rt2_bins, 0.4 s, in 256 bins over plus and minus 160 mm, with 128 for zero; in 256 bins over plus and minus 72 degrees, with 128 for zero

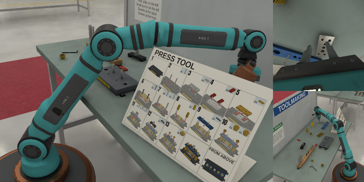R 527 -754 924, -17 -7 -98, 34 -94 0, 46. Base. Camera -460 -871 1418, 74 47 -48, 54 -84 3

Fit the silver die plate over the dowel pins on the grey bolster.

0 117 104 130 120 145 166 147 128 128 128
